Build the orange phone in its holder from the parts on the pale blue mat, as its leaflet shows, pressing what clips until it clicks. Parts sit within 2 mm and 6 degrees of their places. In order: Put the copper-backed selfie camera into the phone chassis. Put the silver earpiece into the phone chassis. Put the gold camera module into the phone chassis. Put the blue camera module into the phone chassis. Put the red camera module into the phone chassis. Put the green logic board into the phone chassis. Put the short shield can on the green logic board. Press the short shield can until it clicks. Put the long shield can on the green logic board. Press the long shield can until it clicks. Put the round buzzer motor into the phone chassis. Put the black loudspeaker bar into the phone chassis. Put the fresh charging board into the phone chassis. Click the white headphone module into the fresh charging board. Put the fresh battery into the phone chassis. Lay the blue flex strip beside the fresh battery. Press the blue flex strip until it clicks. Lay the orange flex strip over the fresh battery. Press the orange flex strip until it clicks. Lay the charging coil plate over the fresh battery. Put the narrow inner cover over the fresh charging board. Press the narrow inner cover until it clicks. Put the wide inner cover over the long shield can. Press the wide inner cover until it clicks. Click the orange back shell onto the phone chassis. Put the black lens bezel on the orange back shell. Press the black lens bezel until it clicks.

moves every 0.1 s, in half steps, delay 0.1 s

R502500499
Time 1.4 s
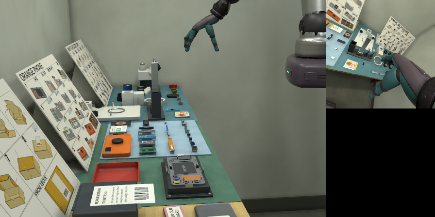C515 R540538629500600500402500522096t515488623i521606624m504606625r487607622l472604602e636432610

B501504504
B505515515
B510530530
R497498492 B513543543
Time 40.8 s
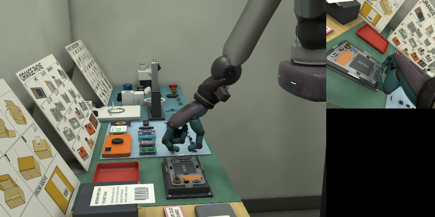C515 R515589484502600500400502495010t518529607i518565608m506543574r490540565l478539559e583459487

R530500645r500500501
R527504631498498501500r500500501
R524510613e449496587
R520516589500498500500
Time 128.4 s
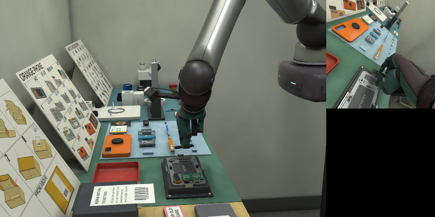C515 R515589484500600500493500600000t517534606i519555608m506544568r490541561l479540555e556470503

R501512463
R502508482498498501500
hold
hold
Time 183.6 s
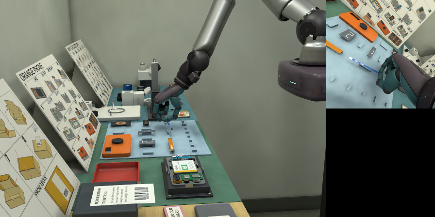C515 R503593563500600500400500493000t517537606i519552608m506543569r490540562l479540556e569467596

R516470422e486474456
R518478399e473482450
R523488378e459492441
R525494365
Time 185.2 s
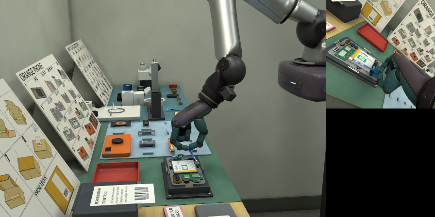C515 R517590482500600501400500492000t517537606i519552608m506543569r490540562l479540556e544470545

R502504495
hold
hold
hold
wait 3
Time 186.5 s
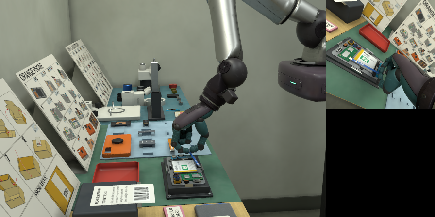C515 R517590481500600500400500492000t517537606i519552608m506543569r490540562l479540556e543472543

R500502500506510498500
R502506499508514497500
R502508499509514495500
R502508499507510495500
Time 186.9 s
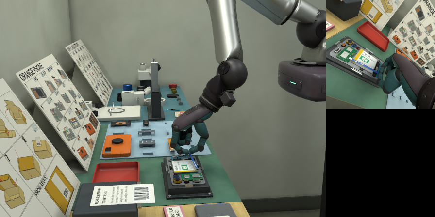C515 R517591481502600504400502498000t517537606i519552608m506543569r490540562l479540556e543472541

R502508499
R503506501
R501504502
R501502502
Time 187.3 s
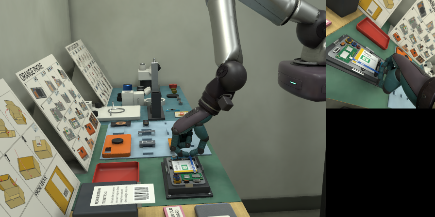C515 R517593480504600506400504502000t517537606i519552608m506543569r490540562l479540556e542473538

hold
hold
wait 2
Rt500501500i500499500
Rt500499500i500499500
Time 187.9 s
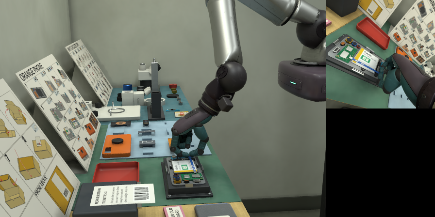C515 R517593480504600506400503501000t517537606i519552608m506543569r490540562l479540556e542474538

Rt500498500i500502500
Rt500495500i499505500
Rt500497500i499507500m500500501r500500501l500500501
Rt500499500m500500502r500500502l500500502
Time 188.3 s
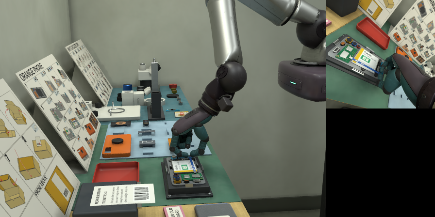C515 R517593480504600506400503501000t517534606i519555608m506543569r490540562l479540556e542474538

Rt500501500i499505500
Rm500500502
R501498502i499504501r500500501l500499501
R501496502
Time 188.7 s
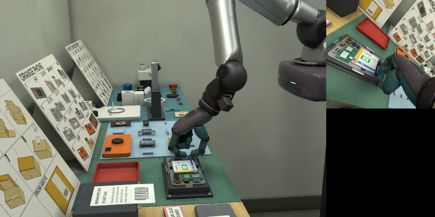C515 R517593480503600506400503501002t517534606i518559607m506543571r490540564l478540558e542474538

R503492501
R503486501i500499500m500500501
R503482503r500500501l501500501
R501484504m500500502
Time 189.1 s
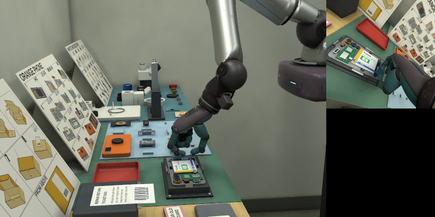C515 R517592480503600506400503501003t517534606i518561608m506543573r490540565l478539559e543473538

R501488502i500499500
hold
hold
hold
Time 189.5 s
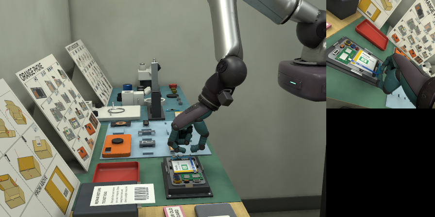C515 R517590480504600506400503502002t517534606i518560608m506543574r490540566l479539559e544471539

R502498499501510502500t500494500i499506500
R503498497499522503500t500490501i499510499e494514483
R504500488499542503500
R505500483499560503500t500495500
R507500478500572504500i500501500
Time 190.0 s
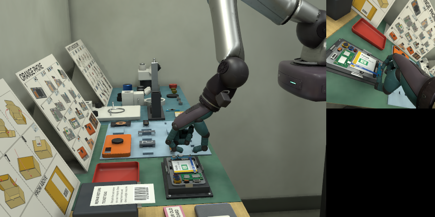C515 R517590479503600505401502514015t517526607i517568607m506543574r490540566l479539559e543473536

R507500478500578504500
R507500478500580504500
R504500477500582504500
R506500476501582504500
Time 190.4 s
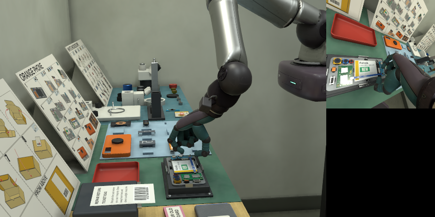C515 R518590476503600503414501551017t517525607i517570607m506543574r490540566l479539559e542478525

R506502476501582504500
R506500476500580504500e494552455
R506500476500578504500
R506502481500568504500
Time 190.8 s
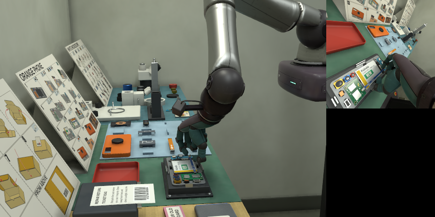C515 R519590471501600502456499590017t517525607i517569607m506543574r490540566l479539559e541486516

R505506485501554502500
R504510492501532502500
R501512497498516501500
R501510502
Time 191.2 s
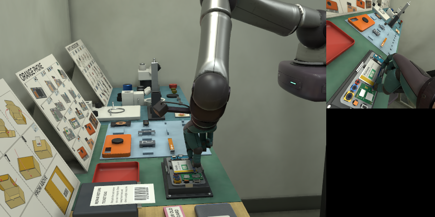C515 R519591467500600502490498599017t517525607i517569607m506543574r490540566l479539559e540493511

R501506504
R501502502
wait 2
R503504501
R503508501
R503514501
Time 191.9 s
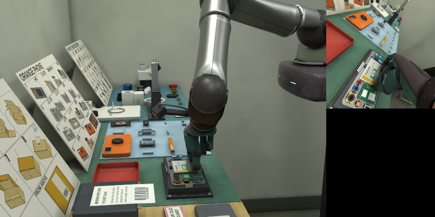C515 R519593467500600501492499600016t517525606i517570607m506543574r490540566l479539559e540494511

R501520502t500499501i500500501
R501524504
R501524504502500499500
R501524504t500498502
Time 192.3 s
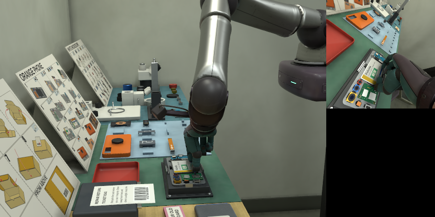C515 R519594467499600501492499600016t517525605i517570606m506543574r490540566l479539559e540495511

Rt500500501i500499501
R503520503t500503501i500497500m500500498r500500498l500500498
R503516503t501505500i501495499m500500497r500500497
R504510505i501495500m500500497l501500497
R502502506m500500497r500500497
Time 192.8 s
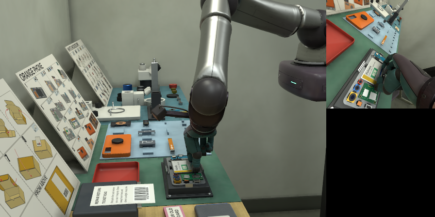C515 R519594467499600501493499600015t516526604i517569605m506543573r490540564l479539558e540495511

R502496506m500500497r500500497l501501497
R501494504t501501502m500500497
Rt500499501i499501501m500500497r500500497l500500498
Rt500496502i499505502m500500506r500500503l500499502
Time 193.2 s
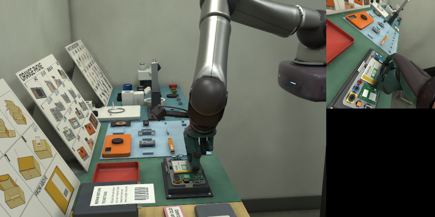C515 R519594467500600502492498600010t517529604i518565606m506543569r490540561l479540555e540495511

Rt499495502m500500506
Rt500496501l500500503
Rr500500502l500500502
Rr500500502l500500502
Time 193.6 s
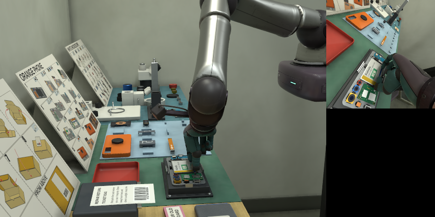C515 R519593467500600502492498600016t517525606i517570608m506543574r491540563l479539557e540495511

Rt500498501l500500502
Rr499500502
Rl500500501
R503498503t500504500i500495500
R501494504500498500500
R502490506500496500500t500504500
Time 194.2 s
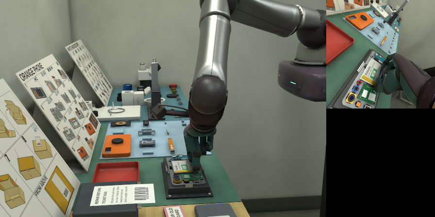C515 R519593467500600502492498600017t517524606i517569608m506543574r490540566l479539559e540495511

R499486515500488500500t500503500i500498500
R496482525500476500500t500498500
R494482541500462500500t500500499i501497499m500500499r500500499l500500499
R490482555500448500500t500501500i500499500m500500501r501500500l501500500
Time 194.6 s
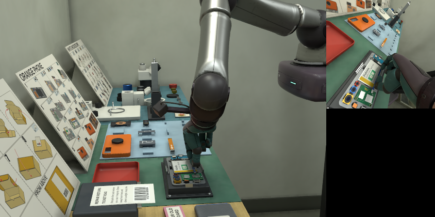C515 R519591469500600502485498599011t517528607i517565608m506543574r490540566l479539560e540492513

R487488569500434500500t500502499i500498499m499500500
R484492578500424500500t500501500i499501500m500500501r500500501
R484496585500418500500i500501500
R485498587500416500500
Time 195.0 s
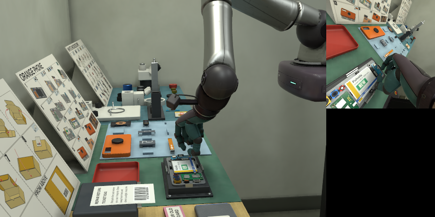C515 R516589480499600502450498587009t517529606i518563607m506543574r491540566l479539559e540482524

R485498587499416498500
R484498585499416498500e522450605
R481500582499418498500
R479502576498420501500
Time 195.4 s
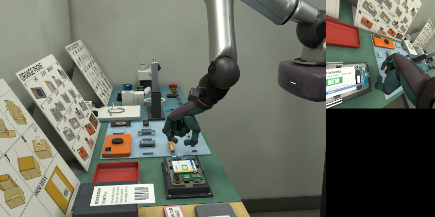C515 R513589495499600501414499550010t517529606i518564607m506543574r490540566l479539560e543471541

R478508561498428501500
R479512548498440501500
R480518533500456500500
R482518521500470500500e500516540
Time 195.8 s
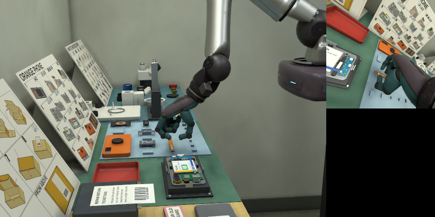C515 R509590506500600500400499507010t517529606i518564607m506543574r490540566l479539560e548467557

R489518510e493520526
R495514504498494501500e493518515
hold
hold
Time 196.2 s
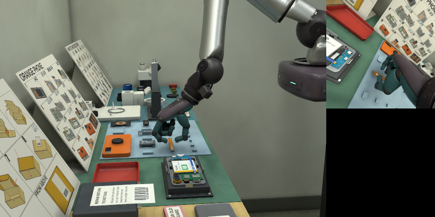C515 R507593509500600501400500494010t517529606i518564607m506543574r490540566l479539560e547469562

hold
hold
R503500501
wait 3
R501500497
R502502495
R502504489
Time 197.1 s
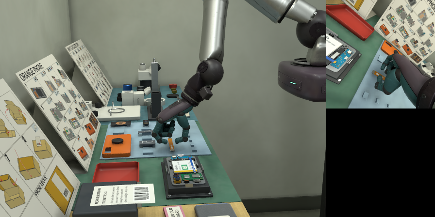C515 R506594509499600500400499493010t517529606i518564607m506543574r490540566l479539560e547470562

R504506482
R503508480
R504512482
R504512488499500498500
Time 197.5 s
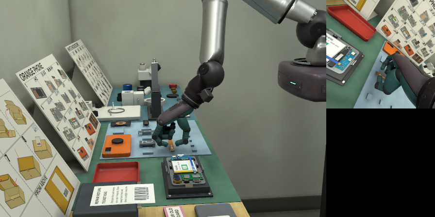C515 R507595507499600500400500493010t517529606i518564607m506543574r490540566l479539560e546471560

R502512493
R501508497
R502506499
hold
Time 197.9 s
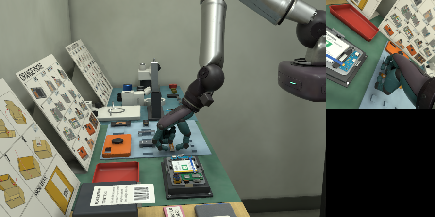C515 R507598504500600500400500493010t517529606i518564607m506543574r490540566l479539560e544473558

hold
hold
Rt500505500i500496500
hold
Ri500496500
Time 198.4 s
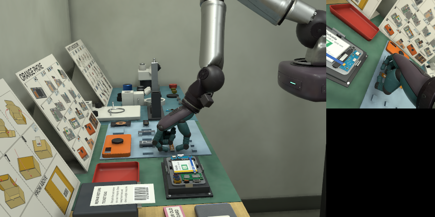C515 R507598504500600500400500493009t517529606i518564607m506543574r490540566l479539560e544474558

Ri500495500
Rt500501500
Rt500502500i500495500
Rt500503500i500495500
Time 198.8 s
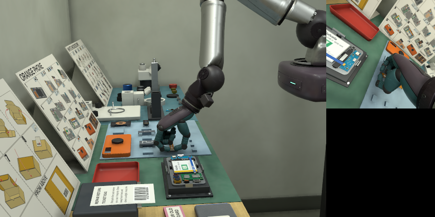C515 R507598504500600500400500493001t517534606i518558608m506543574r490540566l479539560e544474558

Rt500499500i500499500
Rt501501498i501498498m500500499r500500498l500500499
Rt501501498m500500497r500500497l500500498
Rt501503499i501497499l500500497
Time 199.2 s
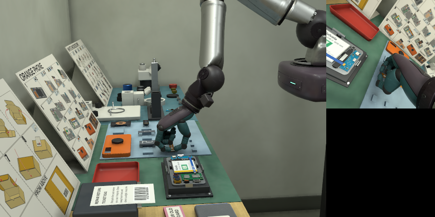C515 R507598504500600500400500493001t517534606i519556608m507543574r490540566l479539559e544474558

Ri500497499m500500497r500500497
Rm500500497r500501498l500501498
R501496502t500503499r500501498
R501492502
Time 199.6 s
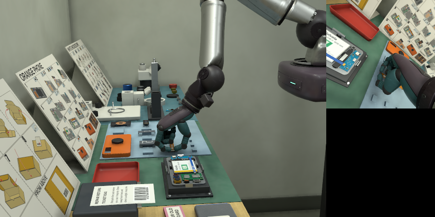C515 R507598504500600500400500493001t518534607i519556608m507543570r490540562l479539556e544474558

R503486501
R504478500
R510470503
R515462505
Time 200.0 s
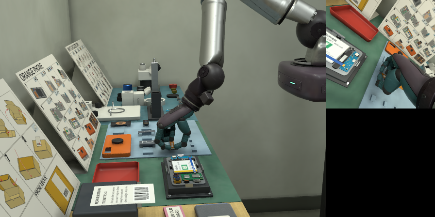C515 R507596504500600500400500493001t518534607i519556608m507543569r490541561l479540556e545472558

R525460497e522468502
R529462485e517472494
R533472462
R533480439
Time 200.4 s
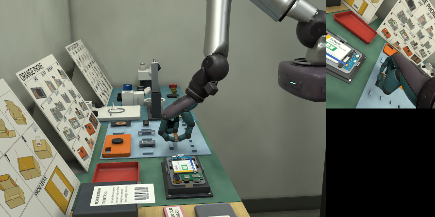C515 R510591504500600500400500494001t518534607i519556608m507543569r490541561l479540556e549466558

R527490407500498500500
R519494382e478520418
R509498362e476534405
R505502357e477540402
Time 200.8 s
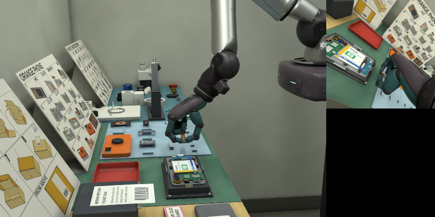C515 R515587492500600500400500493001t518534607i519556608m507543569r490541561l479540556e547466548

R502504365e482542404
R501506382e486542416
R501508410e491536435
R501508434e493530452
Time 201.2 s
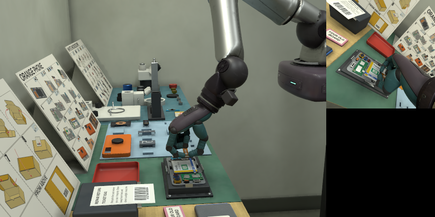C515 R515588467500600500400500493001t518534607i519556608m507543569r490541561l479540556e543473531

R502508459
R503508480
R502504493
hold
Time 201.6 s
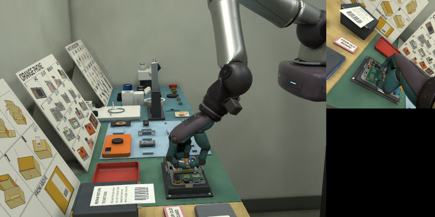C515 R515590455500600500400500493001t518534607i519556608m507543569r490541561l479540556e542477524

hold
hold
R501498502500498500500
hold
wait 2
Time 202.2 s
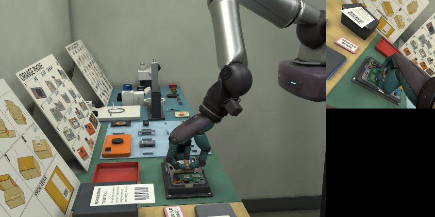C515 R515590455500600500400500492001t518534607i519556608m507543569r490541561l479540556e542478524

R503500503496498501500
R503502503494496500500
R503506503490494502500
R501508502489492500500
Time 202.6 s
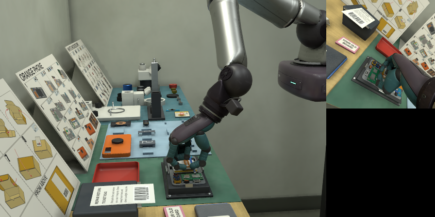C515 R515591455500600498400500490001t518534607i519556608m507543569r490541561l479540556e542478525

R501510502
R501508502
R503506501
R503504501
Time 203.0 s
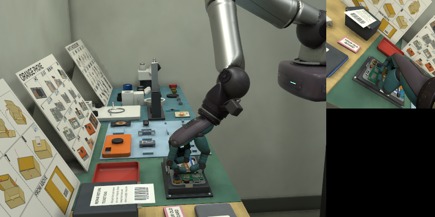C515 R515593454501600494401500487001t518534607i519556608m507543569r490541561l479540556e541479527

hold
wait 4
Rt500502499i500499499
Rt501500500i500499500
Rt500498500i500502500
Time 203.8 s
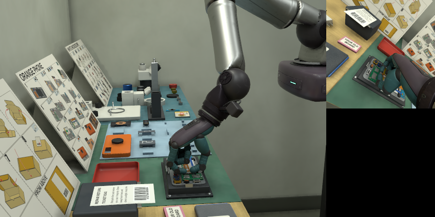C515 R515593454500600494401500487001t518534607i519556608m507543569r490541561l479540556e541479527

Rt500495501i499504500
Rt499497500i499506500m500500501r500500501
Rt500499500m500500502r500500502l500500501
Rt500501500
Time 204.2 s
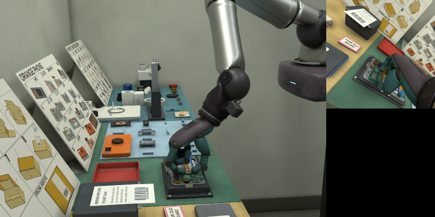C515 R515593454500600494401500487006t517531607i518561608m507543569r490541562l479540556e541479527

Rr500500501
R501496504
hold
R501490502
R503486501m500500502r500500501l500500501
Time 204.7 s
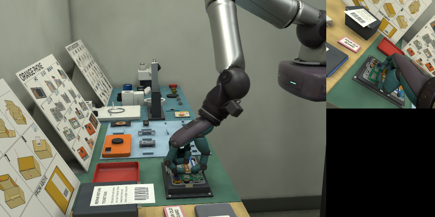C515 R515593455500600494401500487006t518532607i518562608m507543571r490541563l478540557e541479527

R503482501r500500502l501499502
R501484502m500500502l501499502
R501488502m500500502r500500502
Rl500500501
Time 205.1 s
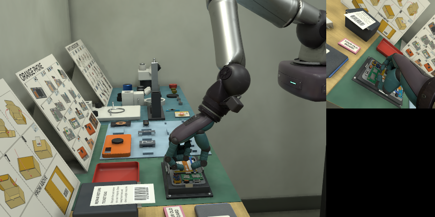C515 R515591454500600494401500487006t518532607i518562608m507543573r490540565l479539558e542477527

hold
hold
R501498504500510500500t499494500i499506500
R501498508500520500500t499492501i499507500
R502498512502540499500
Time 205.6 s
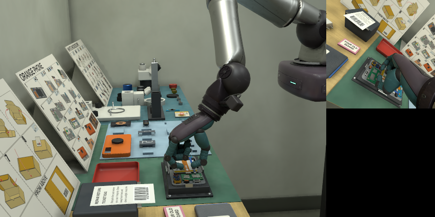C515 R515590455500600494401500489007t517531607i518563608m507543574r490540566l479539559e542477527

R504500516502556499500t500497499
R502500518502568499500e499522462
R503500520504574499500t500500499e498528460
R502500523504578499500
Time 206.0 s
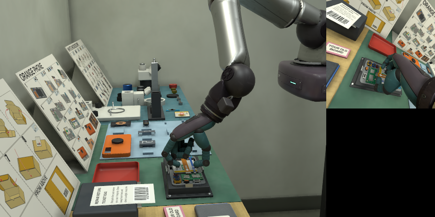C515 R515590457499600494402500519017t517524606i517569608m507543574r490540566l479539559e542478522

R504500522504578499500
R502500523504578499500
R502500523504578499500
R502500523504578499500
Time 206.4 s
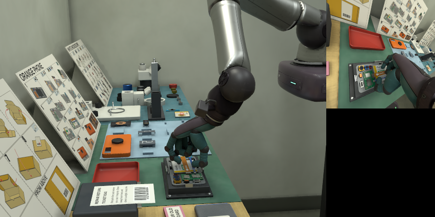C515 R515590461498600497422500562017t517524606i517569608m507543574r490540566l479539559e542483516

R502500523504576499500
R501500521503576497500
R501500521503572497500
R500502517504562499500
